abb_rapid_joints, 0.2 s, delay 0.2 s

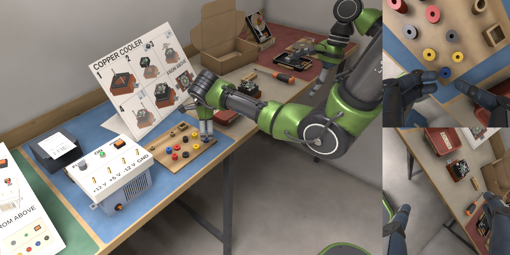R joints -14 -3 116 20 -112 31, 491 -80 172, 57 14 -81, 80 -30 51, 126, tips 0 -75 146, 12 74 147, -12 74 147. L joints 11 10 80 30 -63 128, 578 270 39, 0 0 -100, 84 -55 0, 25, tips 0 22 129, 12 -21 130, -12 -21 130. Torso joints 781. Base. Camera -64 722 703, 66 -41 -63, -57 -82 -7
T_ROB_R: MoveAbsJ [-14.4,-2.7,116.4,19.9,-112.4,31.3], vmax, fine, tool0;
T_ROB_R: g_MoveTo 126.1;
T_ROB_R: Set_thumb [0.0,-74.9,145.6];
T_ROB_R: Set_index [11.5,73.7,146.7];
T_ROB_R: Set_middle [-11.5,73.7,146.7];
T_ROB_L: MoveAbsJ [11.2,10.0,80.2,30.3,-62.6,128.0], vmax, fine, tool0;
T_ROB_L: g_MoveTo 25.4;
T_ROB_L: Set_thumb [0.0,21.8,128.9];
T_ROB_L: Set_index [11.5,-20.6,130.4];
T_ROB_L: Set_middle [-11.5,-20.7,130.5];
Set_torso [781.0];
Set_base [0.0,0.0,0.0];

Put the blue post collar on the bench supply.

T_ROB_R: Set_index [11.5,73.6,146.8];
T_ROB_R: Set_middle [-11.5,73.6,146.8];
T_ROB_L: MoveAbsJ [11.3,10.5,76.4,31.0,-59.6,126.6], vmax, fine, tool0;
T_ROB_L: g_MoveTo 24.6;
T_ROB_L: Set_thumb [0.0,21.4,128.7];
T_ROB_L: Set_index [11.5,-20.5,130.0];
T_ROB_L: Set_middle [-11.5,-21.3,130.1];
Set_base [0.2,0.1,0.0];
